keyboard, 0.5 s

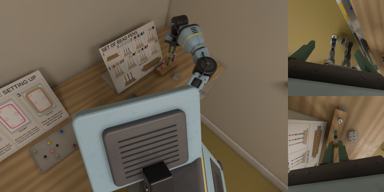R 240 796 868, 0 100 0, 96 0 -28, 14. L -126 697 -63, 0 100 0, 5 0 100, 110. Base. Camera 1741, 7 83 55, 100 -8 0

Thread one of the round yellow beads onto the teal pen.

R> f7 x14
